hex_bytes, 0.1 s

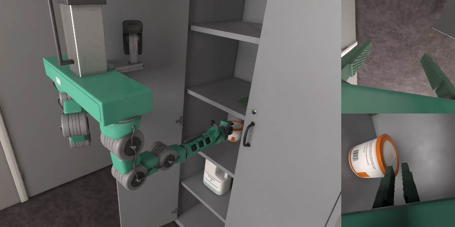R 394 739 1308, 58 17 80, 10 -99 14, 16. L -547 811 1404, 0 100 0, 63 0 -78, 104. Base. Camera 864, 1 46 89, 100 -3 0

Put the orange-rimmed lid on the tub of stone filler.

8027C580879C8007FCC88800800800800800800000800800800
